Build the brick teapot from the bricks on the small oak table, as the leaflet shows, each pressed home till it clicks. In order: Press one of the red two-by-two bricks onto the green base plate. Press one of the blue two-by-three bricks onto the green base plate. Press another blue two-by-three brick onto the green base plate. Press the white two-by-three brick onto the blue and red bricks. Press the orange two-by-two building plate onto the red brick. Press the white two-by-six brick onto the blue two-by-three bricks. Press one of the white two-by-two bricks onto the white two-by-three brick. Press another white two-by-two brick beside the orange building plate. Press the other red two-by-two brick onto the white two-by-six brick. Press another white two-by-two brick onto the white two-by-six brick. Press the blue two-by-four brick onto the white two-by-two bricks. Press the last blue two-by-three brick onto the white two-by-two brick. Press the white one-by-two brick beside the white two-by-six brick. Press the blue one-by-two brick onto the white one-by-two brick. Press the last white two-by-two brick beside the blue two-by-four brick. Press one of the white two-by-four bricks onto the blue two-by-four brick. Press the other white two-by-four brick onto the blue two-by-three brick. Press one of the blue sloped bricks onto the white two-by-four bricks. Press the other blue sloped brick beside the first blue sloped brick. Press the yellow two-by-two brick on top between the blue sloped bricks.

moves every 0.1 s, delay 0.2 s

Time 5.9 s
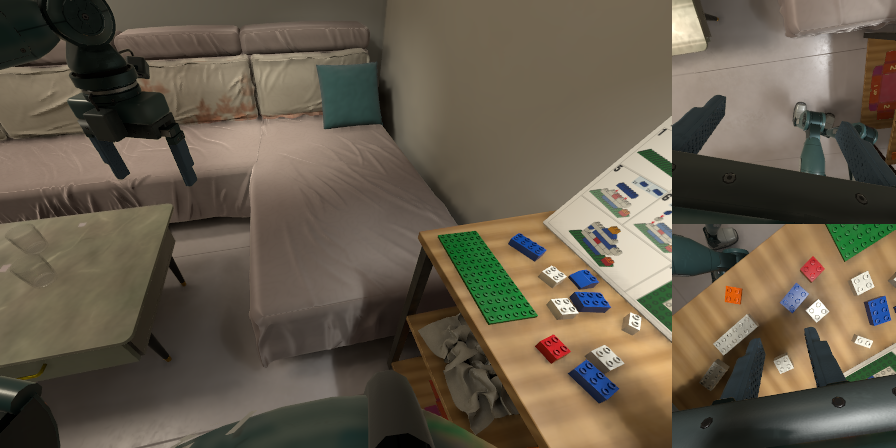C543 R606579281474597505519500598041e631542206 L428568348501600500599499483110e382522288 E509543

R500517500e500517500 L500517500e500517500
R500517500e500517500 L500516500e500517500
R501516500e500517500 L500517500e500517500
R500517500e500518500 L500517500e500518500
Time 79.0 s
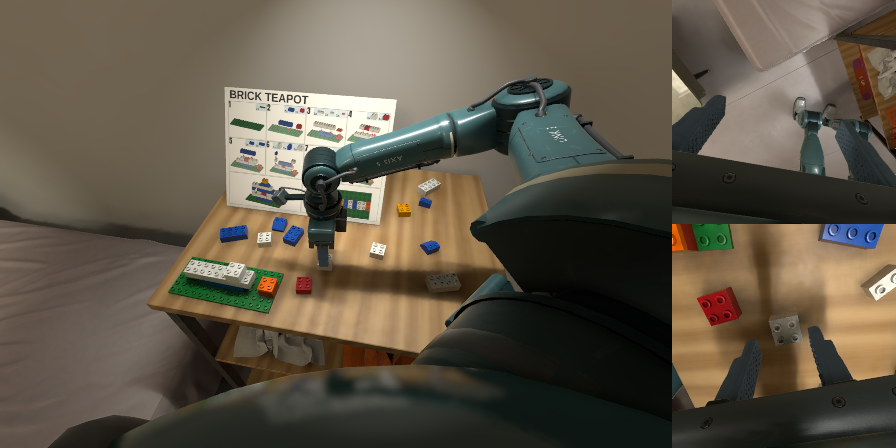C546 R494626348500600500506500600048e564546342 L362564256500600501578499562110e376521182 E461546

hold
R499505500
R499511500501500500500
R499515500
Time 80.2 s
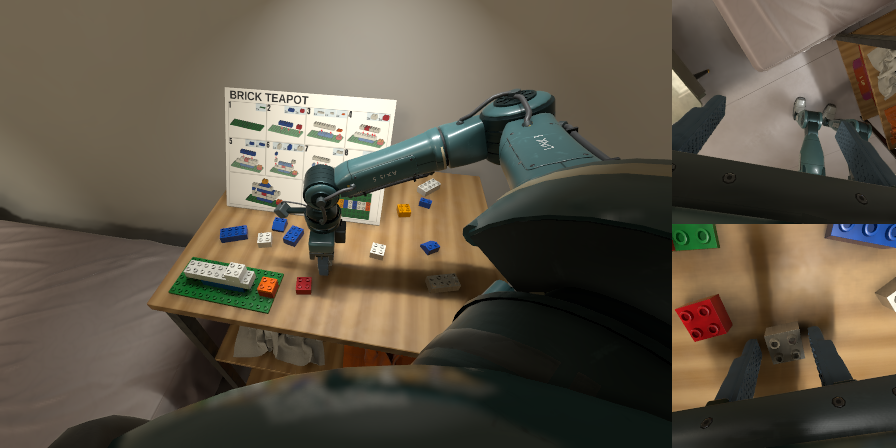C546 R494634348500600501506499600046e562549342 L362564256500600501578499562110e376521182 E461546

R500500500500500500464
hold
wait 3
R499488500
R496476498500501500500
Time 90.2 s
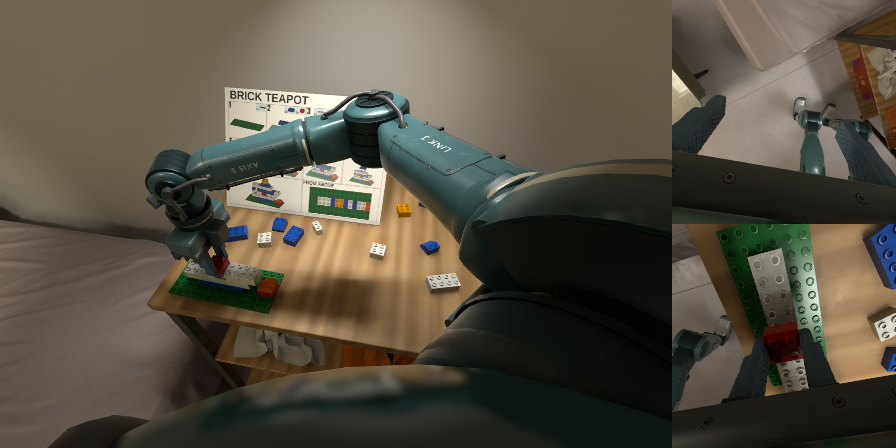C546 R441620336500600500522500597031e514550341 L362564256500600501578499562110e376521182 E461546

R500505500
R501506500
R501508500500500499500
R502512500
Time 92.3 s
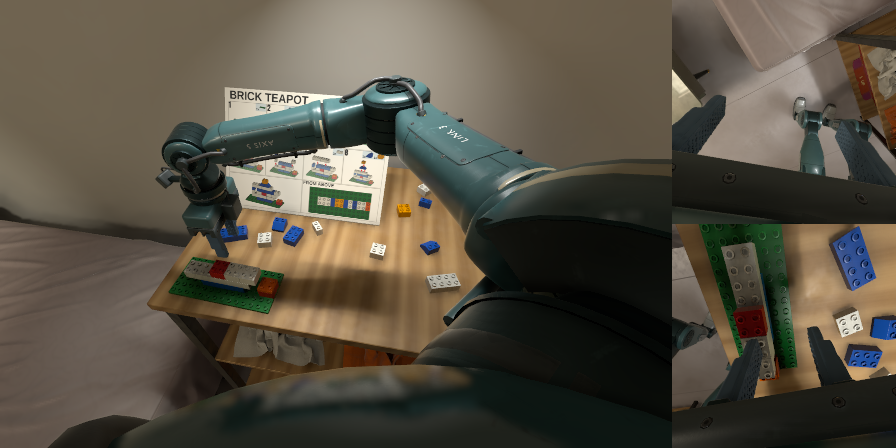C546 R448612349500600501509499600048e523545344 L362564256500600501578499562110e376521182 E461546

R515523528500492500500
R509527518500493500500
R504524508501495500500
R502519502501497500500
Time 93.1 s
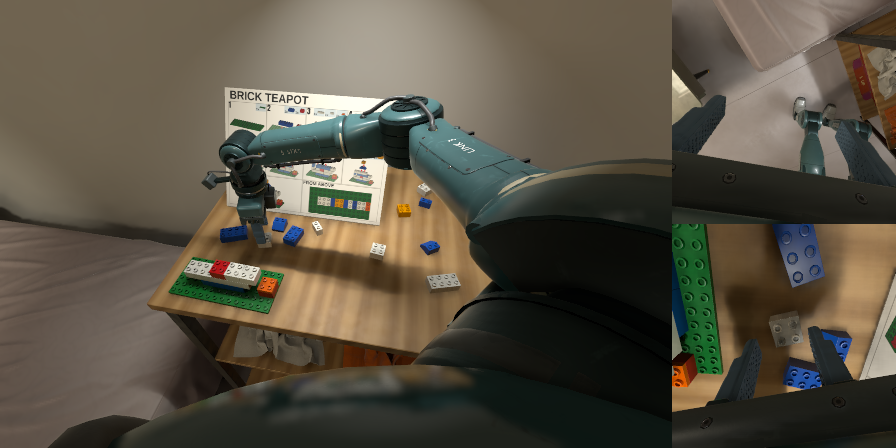C546 R457627365500600500492500600048e526552344 L362564256500600501578499562110e376521182 E461546

hold
R500506502
R500512502500500499500
R500515501
R499514500
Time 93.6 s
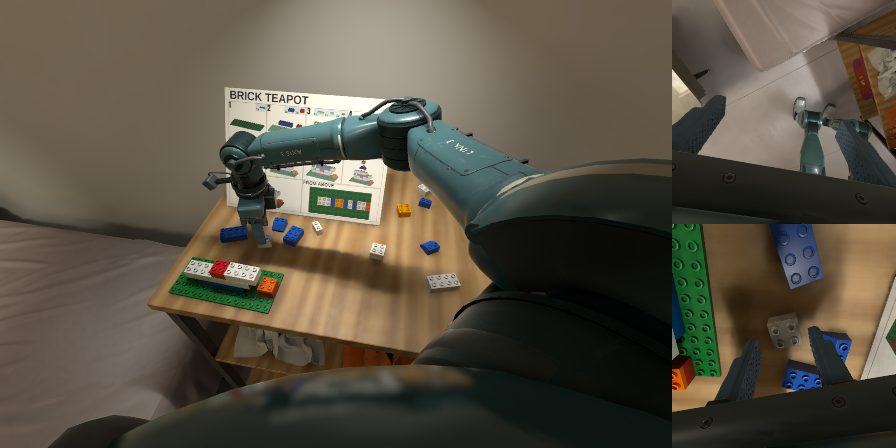C546 R457629365501600500492500600048e525553343 L362564256500600501578499562110e376521182 E461546

R500510500
R500506500
hold
hold
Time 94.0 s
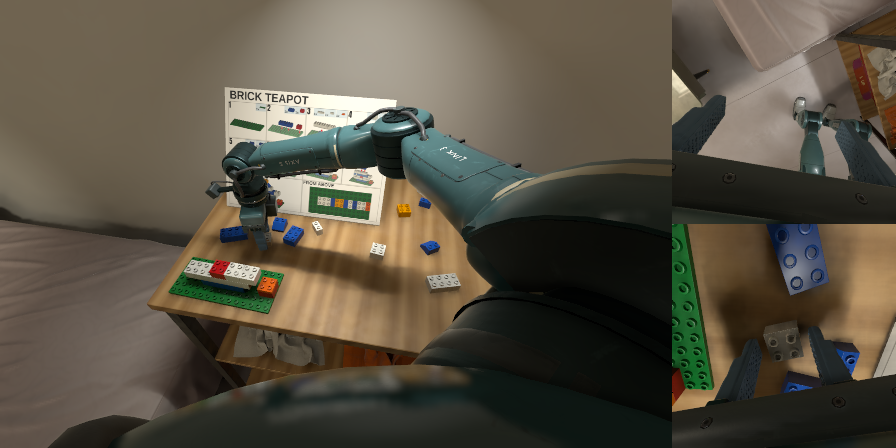C546 R457634365501600500492500600048e524556342 L362564256500600501578499562110e376521182 E461546

R500500500500500500460
R500500500500500500460
R500500500500500500460
R500500500500500500465
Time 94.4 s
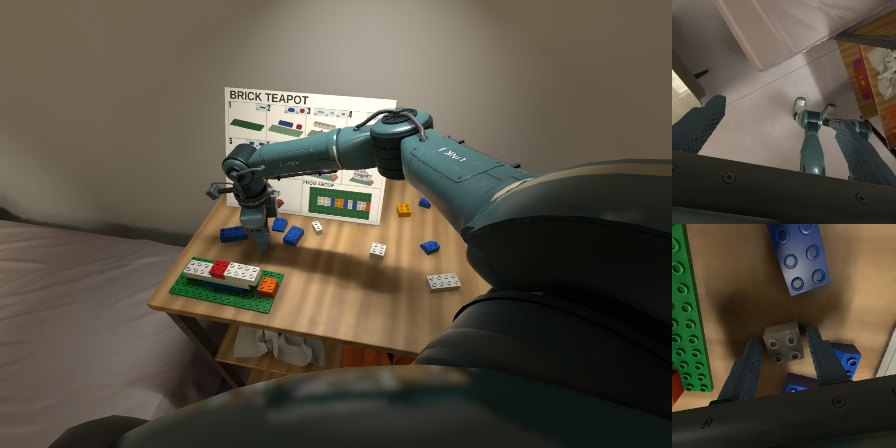C546 R457634365501600500492500600036e524556342 L362564256500600501578499562110e376521182 E461546

hold
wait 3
R499489500500501500500
R496477499500502500500
R484470495500505500500
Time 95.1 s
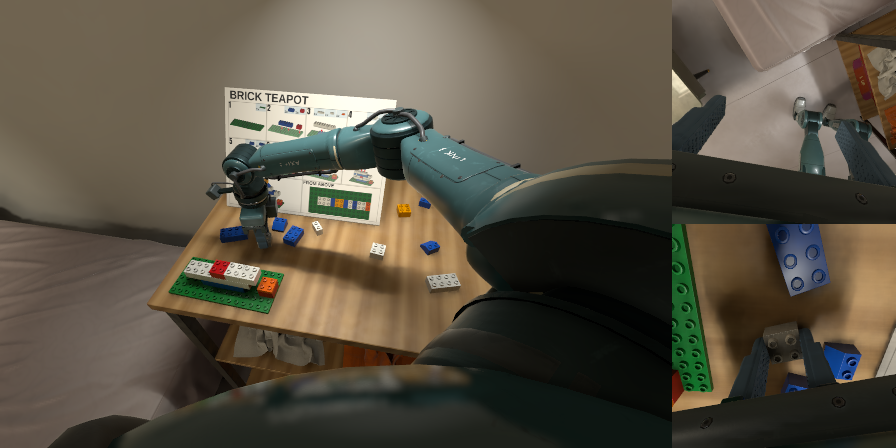C546 R457634365501600500492500600031e524555343 L362564256500600501578499562110e376521182 E461546

R472470489500508500500
R464473481500509500500
R464479474500509500500e470488492
R468483467500509500500
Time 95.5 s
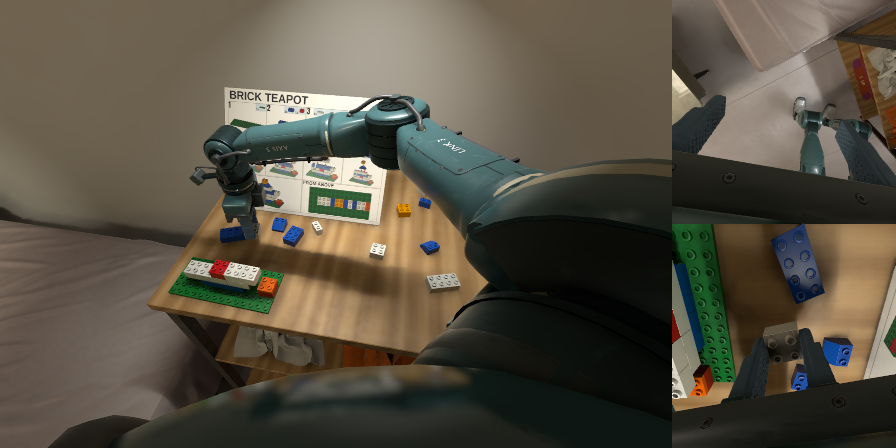C546 R448621362501600500501500600031e516550342 L362564256500600501578499562110e376521182 E461546

R473486462500509500500
R481491461500509500500
R490496465500508500500
R496505477500506500500
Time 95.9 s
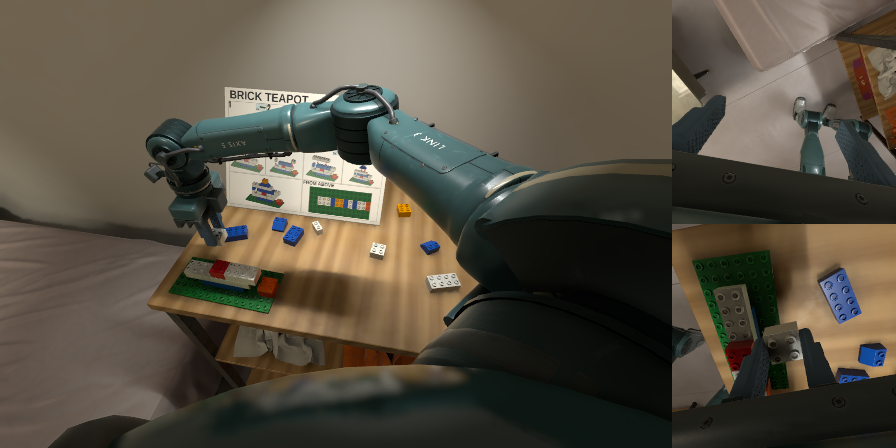C546 R434613345501600500517500599031e507546338 L362564256500600501578499562110e376521182 E461546

R498511489
R500509496499501500500
hold
R500500500
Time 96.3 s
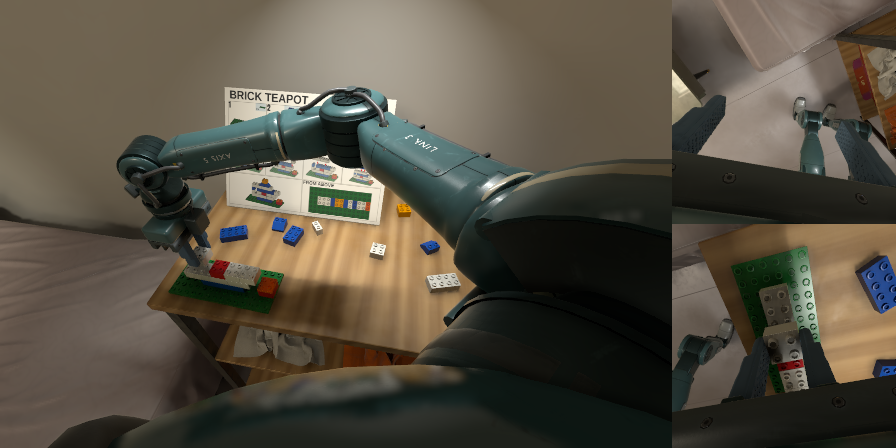C546 R432616338501600500522500598031e506548337 L362564256500600501578499562110e376521182 E461546

hold
hold
hold
R501502500
R501505500
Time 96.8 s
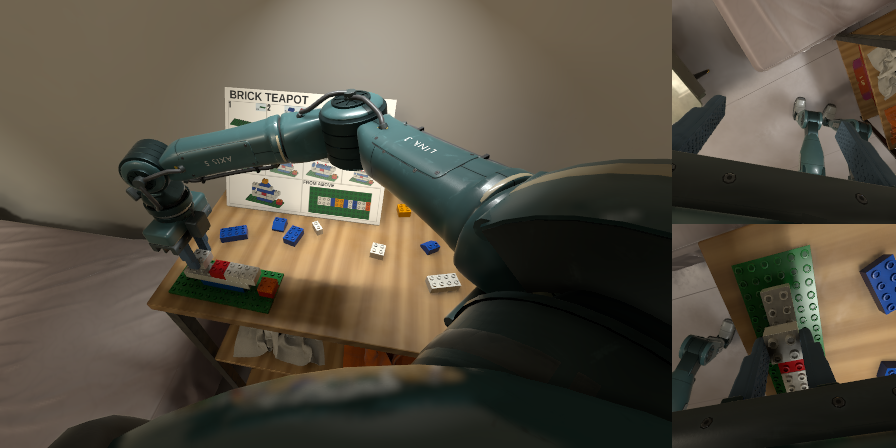C546 R432616338501600500523500597031e506548338 L362564256500600501578499562110e376521182 E461546

R501509500
R501511499
R501509499
R501507500
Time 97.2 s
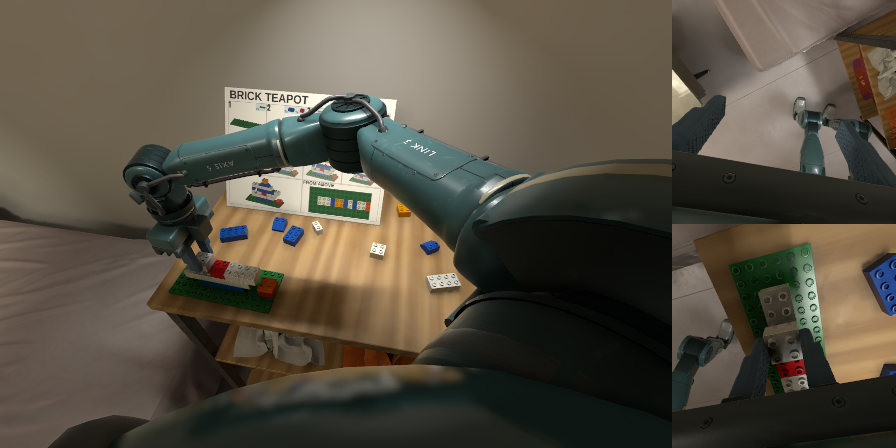C546 R433620338501600500522500597031e506549337 L362564256500600501578499562110e376521182 E461546

R501505500
R500505500
R501506500
R501509500
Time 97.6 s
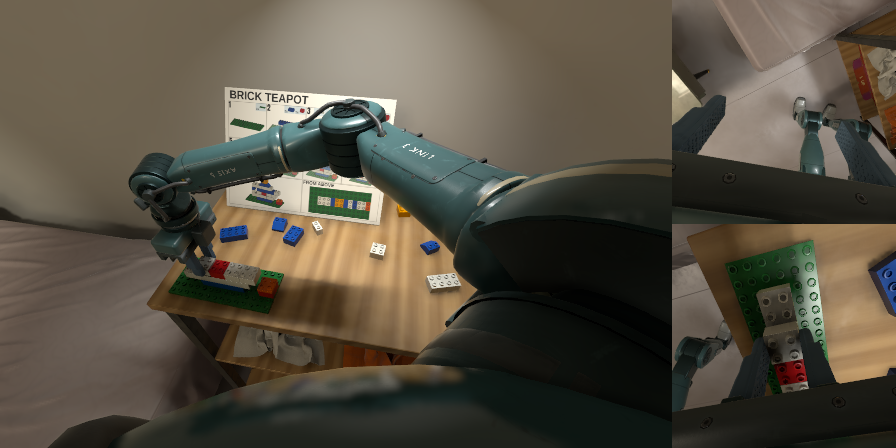C546 R433622338501600500522500597031e506551337 L362564256500600501578499562110e376521182 E461546

R502512500500500499500
R503513500
hold
R503513500
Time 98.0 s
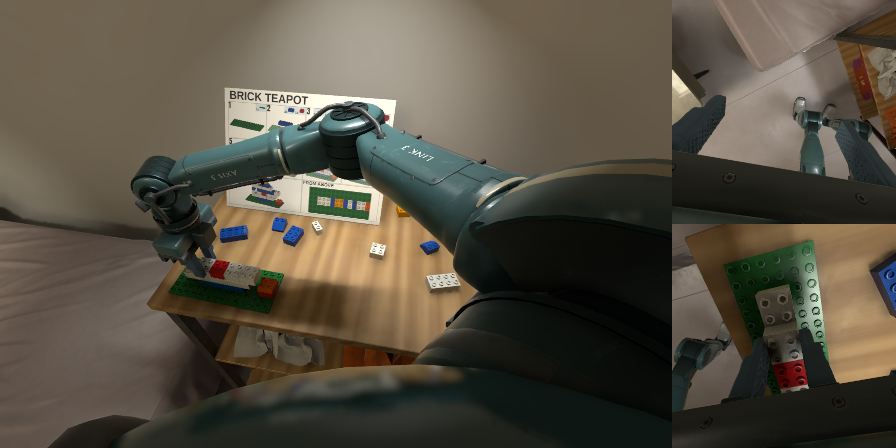C546 R433623338500600500522500597031e505551337 L362564256500600501578499562110e376521183 E461546

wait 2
R502507500
R501502500500500500512
R500501500
hold
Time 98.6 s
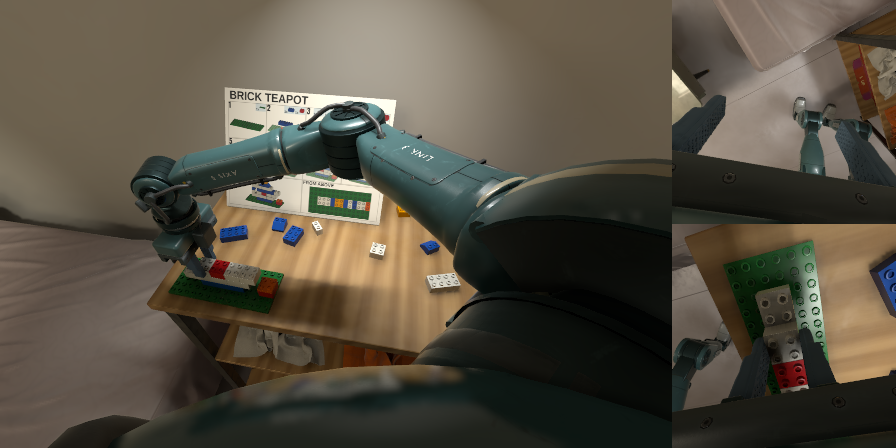C546 R433623338500600500522500597039e506551337 L362564256500600501578499562110e376521182 E461546

hold
R500497500
R500489501
R500479504500498501500
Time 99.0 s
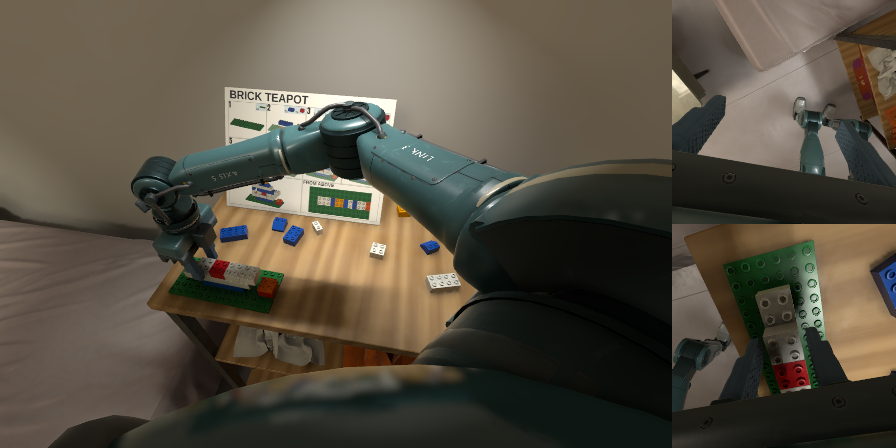C546 R433622338500600500522500597043e506551337 L362564256500600501578499562110e376521182 E461546

R501476516501493505500
R503478531501488508505
R504487541501486508500
R504496545500487508500
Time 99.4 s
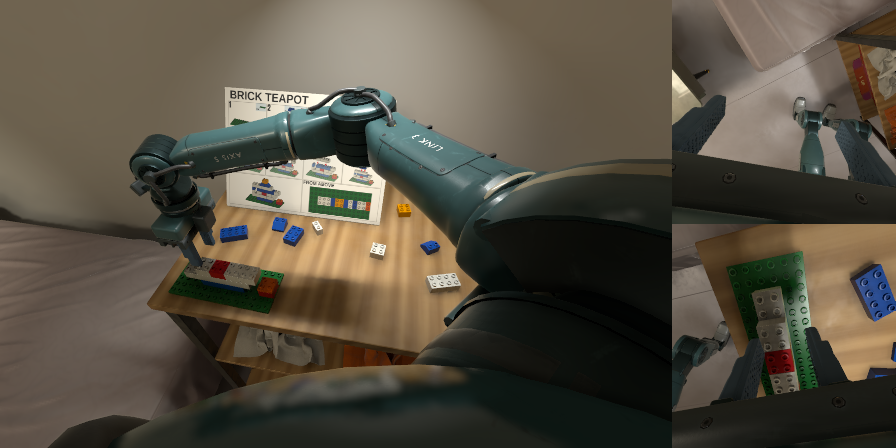C546 R434613345493600501512500599047e511547340 L362564256500600501578499562110e376521182 E461546

R504507546500487509500
R505515543500487508500
R504522531500488507500
R501526520500490506500
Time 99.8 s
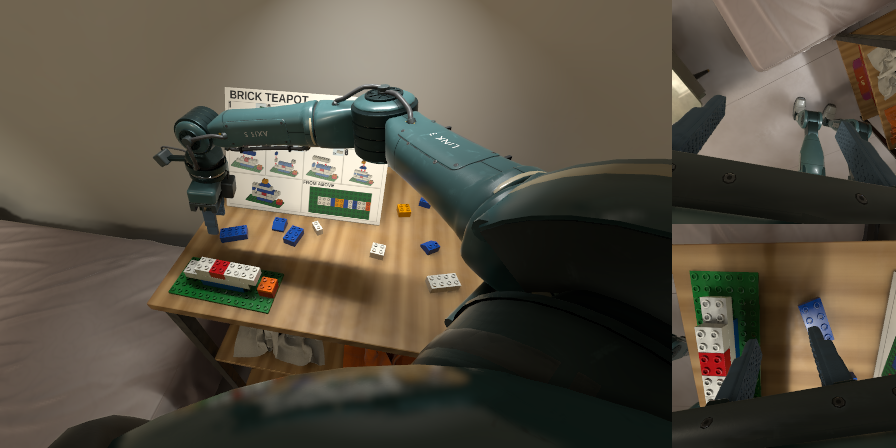C546 R436615365481598498492500600048e516550342 L362564256500600501578499562110e376521182 E461546

R500524510500493505500
R500518503500496503500
R500510500
R499503499
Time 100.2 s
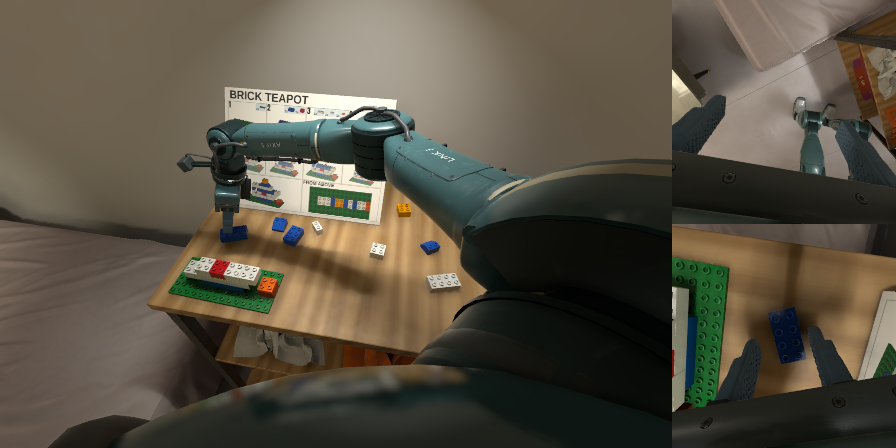C546 R437625370475597495481500598048e516556340 L362564256500600501578499562110e376521182 E461546

hold
hold
R500505500
R501512501
R501516501
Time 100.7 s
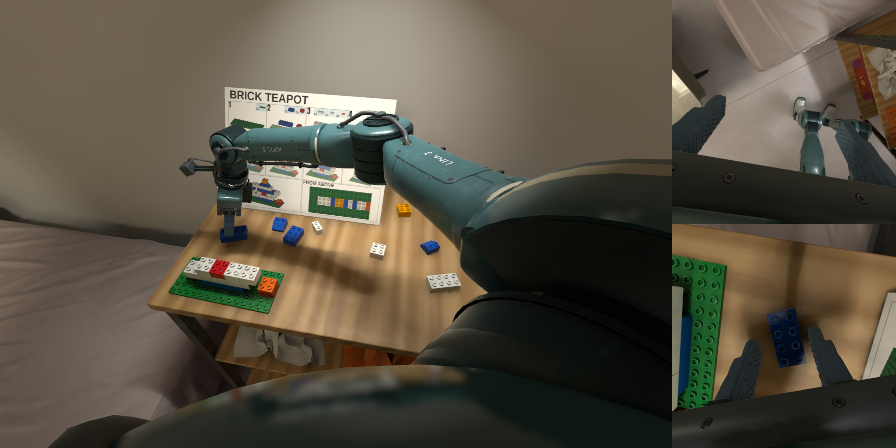C546 R436627370475597495481500598048e516557340 L362564256500600501578499562110e376521182 E461546

R500515500
R500511500
R500506500
R500503500
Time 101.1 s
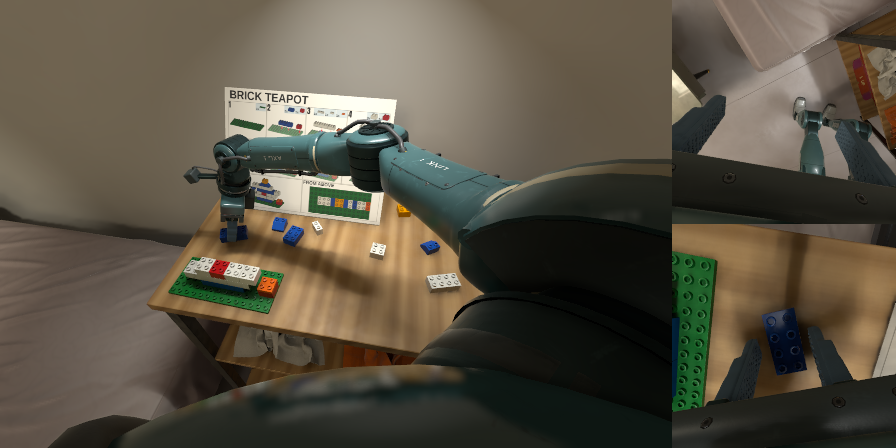C546 R437633370475597495481500598048e514560338 L362564256500600501578499562110e376521182 E461546

hold
hold
R500499500500500500460
R500499500500500500460
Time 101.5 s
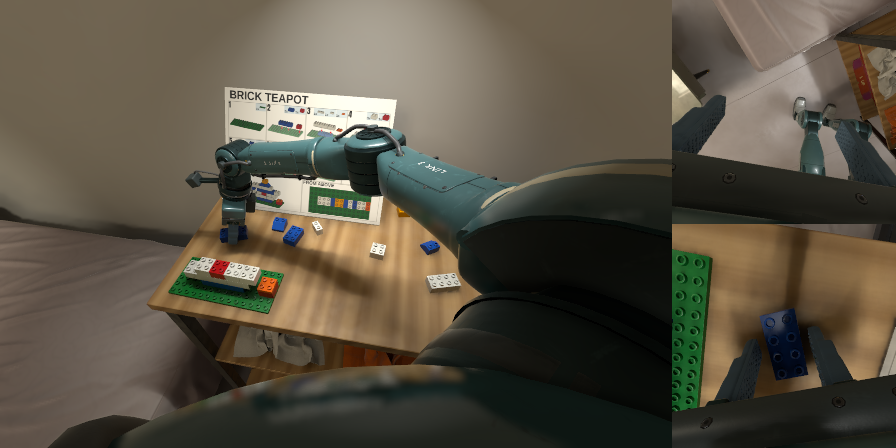C546 R437634370475597495481500598048e514560338 L362564256500600501578499562110e376521182 E461546

R500500500500500500460
R500500500500500500464
hold
hold
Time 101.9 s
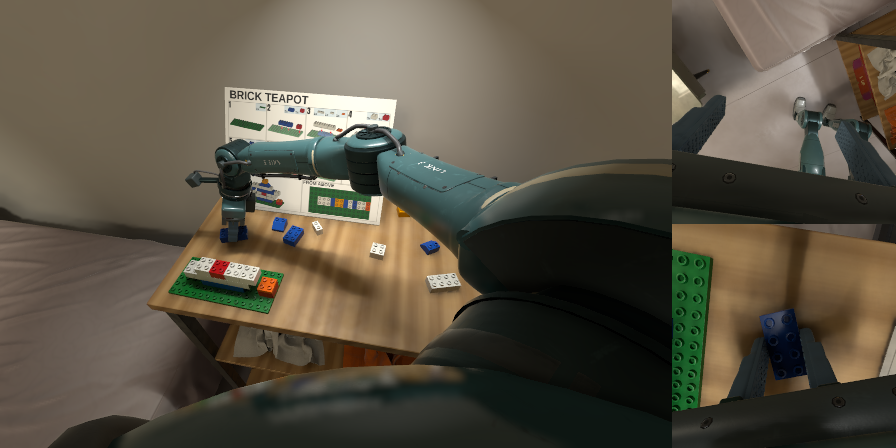C546 R437633370475597495481500598031e514560338 L362564256500600501578499562110e376521182 E461546

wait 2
R501489500500501500500
R501476497500503500500
R504468486500507500500
R509467474500511500500
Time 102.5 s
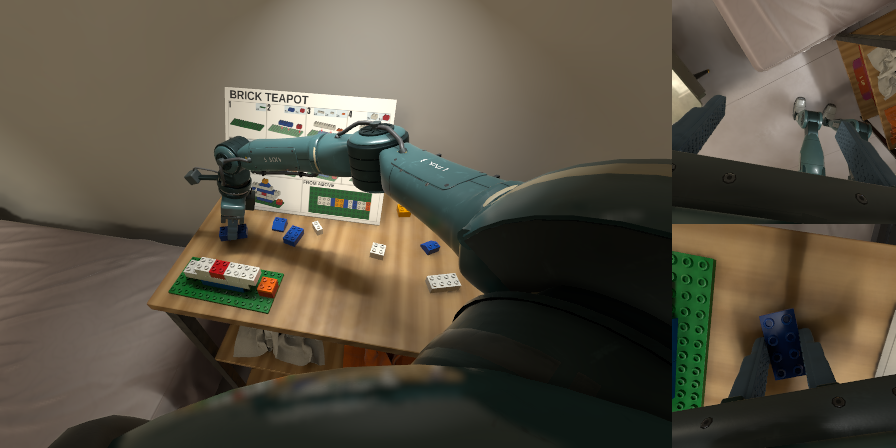C546 R437627369474597497485499599031e516557340 L362564256500600501578499562110e376521182 E461546

R513471465500512500500
R514476459499512499500
R514481455499512499500
R515486455499512500500
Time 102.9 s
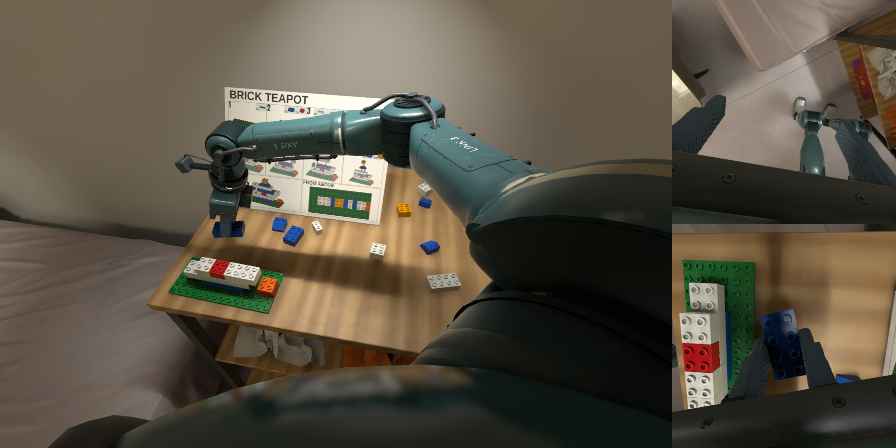C546 R442614353474597502503499600031e529550344 L362564256500600501578499562110e376521182 E461546

R514490459500511500500
R512495464500510500500e505494501
R507503477499508499500
R503510489499506499500
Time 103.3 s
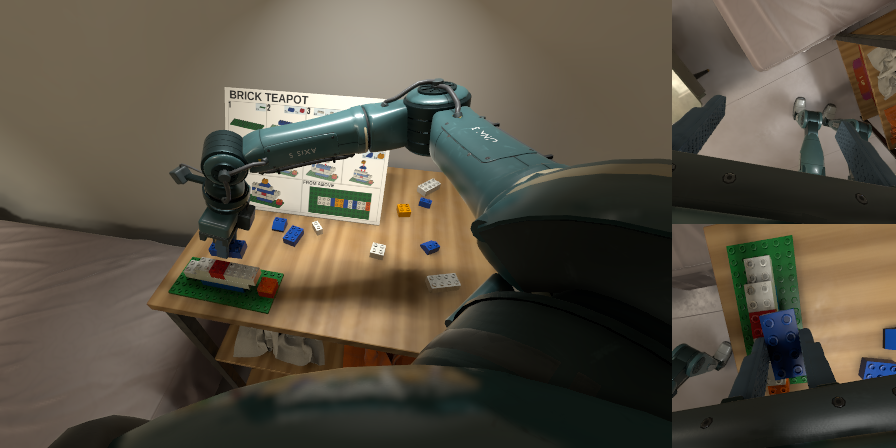C546 R447611337474596506517499598031e534547345 L362564256500600501578499562110e376521182 E461546

R501509496
hold
hold
R500503500500500501500
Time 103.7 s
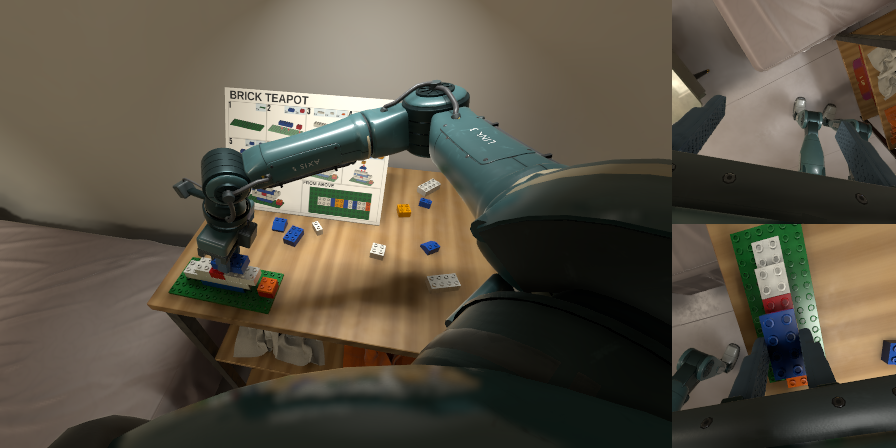C546 R448614334475597507523499597031e534548345 L362564256500600501578499562110e376521182 E461546

R501506500
R501507500
R500506500
R500504500
R500503500
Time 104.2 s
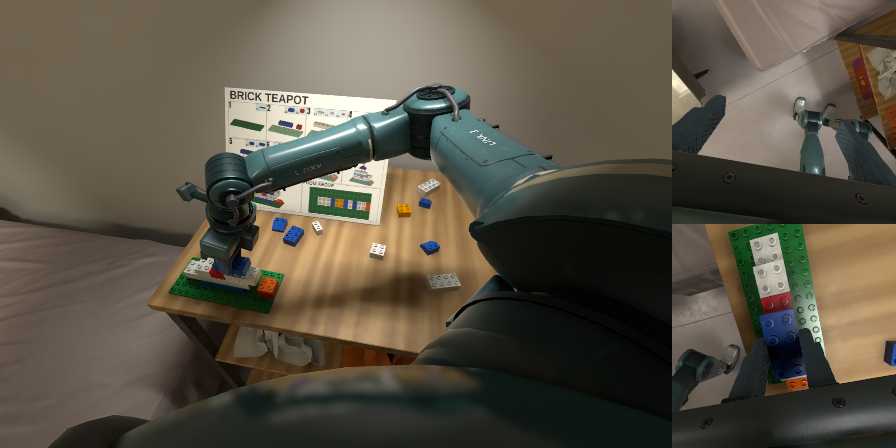C546 R448616334475596507523499597031e534550345 L362564256500600501578499562110e376521182 E461546

R501506500
R502510500500500499500
R503514499499500498500
R504518499499500497500
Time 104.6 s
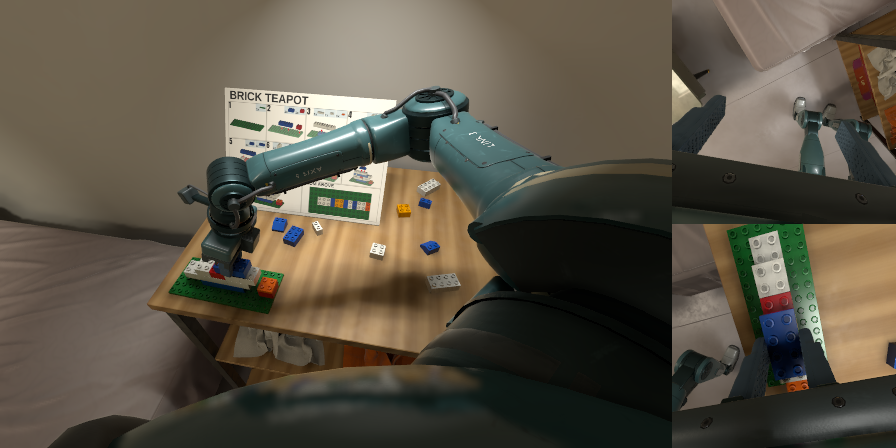C546 R448617335474596507523499597031e534550345 L362564256500600501578499562110e376521182 E461546

R504517499
hold
hold
R502508499499500499500
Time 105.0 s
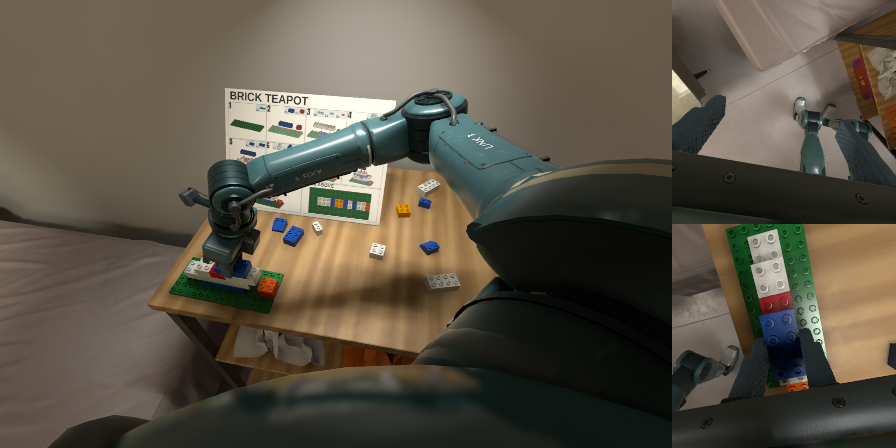C546 R448618335474596507523499597031e534551345 L362564256500600501578499562110e376521183 E461546

R501502500499500500512
R500501500
hold
hold
R500498499
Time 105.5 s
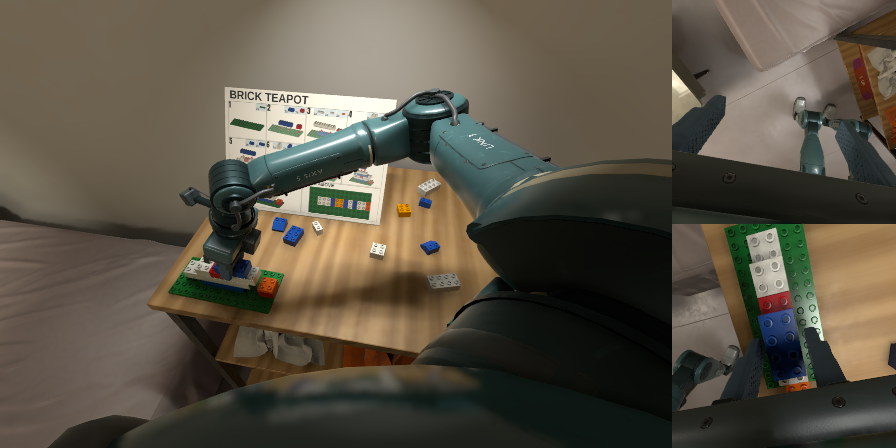C546 R448618334474596506523500597043e534551345 L362564256500600501578499562110e376521182 E461546

R501490500500498499500
R503483501500495499500
R512485504500486497500
R522491510500477495500
